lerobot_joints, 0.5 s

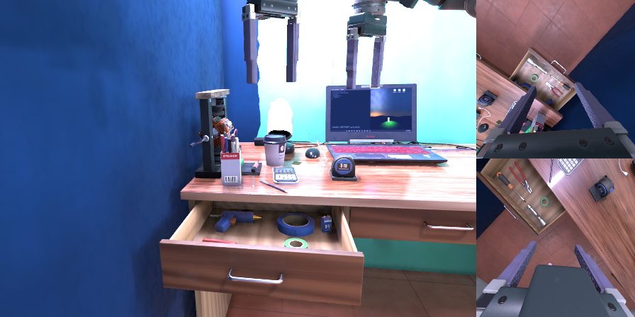R joints 3 48 -11 131 53 -112 38, 233 -260 436, 0 0 -100, 0 -100 0, 80. L joints 48 7 -67 110 52 -115 86, 241 -1 455, 0 0 -100, 0 100 0, 80. Torso joints 756. Camera -183 372 451, 80 -55 -25, -58 -82 -3
{"right_j1.pos": 3.2, "right_j2.pos": 48.3, "right_j3.pos": -10.5, "right_j4.pos": 130.6, "right_j5.pos": 53.1, "right_j6.pos": -111.8, "right_j7.pos": 38.5, "right_grip.pos": 100, "left_j1.pos": 47.9, "left_j2.pos": 6.8, "left_j3.pos": -67.4, "left_j4.pos": 109.8, "left_j5.pos": 52.3, "left_j6.pos": -115.2, "left_j7.pos": 85.6, "left_grip.pos": 100, "t1.pos": 756.2}

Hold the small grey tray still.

{"right_j1.pos": 1.1, "right_j2.pos": 54.0, "right_j3.pos": -10.1, "right_j4.pos": 131.7, "right_j5.pos": 51.0, "right_j6.pos": -104.6, "right_j7.pos": 44.4, "right_grip.pos": 100, "left_j1.pos": 54.4, "left_j2.pos": 8.2, "left_j3.pos": -72.1, "left_j4.pos": 108.2, "left_j5.pos": 56.8, "left_j6.pos": -110.3, "left_j7.pos": 79.0, "left_grip.pos": 65, "t1.pos": 755.0}
